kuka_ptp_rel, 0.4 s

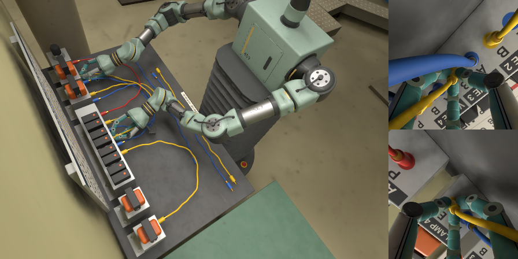R joints 31 52 -47 88 1 -39 -22, 654 -431 52, 93 -12 -34, 2 96 -29, 9, tips 0 -12 146, 11 6 145, -10 8 146. L joints 61 -8 -98 65 24 -98 25, 649 -87 52, 93 14 -35, -3 96 29, 9, tips 0 12 146, 11 -5 146, -11 -7 146. Torso joints 415. Base. Camera 733 379 962, -36 -33 -87, -83 53 15

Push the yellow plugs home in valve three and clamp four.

R: PTP_REL {A1 -1.44, A2 0.68, A3 0.72, A4 1.72, A5 -0.46, A6 -0.78, A7 0.83}
R: GRIP(19.9)
L: PTP_REL {A1 -0.68, A2 0.60, A3 0.73, A4 2.56, A5 0.17, A6 -2.68, A7 0.56}
L: GRIP(20.4)
